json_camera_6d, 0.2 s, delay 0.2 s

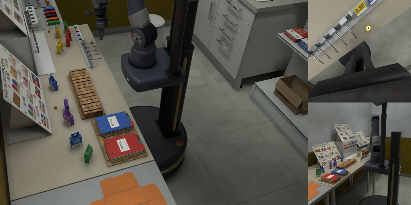R -318 -399 2009, -7 73 68, -4 -68 73, 26. Base. Camera 1182, 7 -73 -68
{"arm": {"position": [-0.318, -0.399, 2.009], "rotation": [-0.997, -0.022, -0.078, -0.042, -0.681, 0.731], "gripper": 0.026}, "base": [0.000, 0.000, 0.000]}

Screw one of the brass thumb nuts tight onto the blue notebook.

{"arm": {"position": [-0.347, -0.424, 2.022], "rotation": [-0.997, -0.078, -0.019, 0.039, -0.676, 0.735], "gripper": 0.026}, "base": [0.000, 0.000, 0.000]}
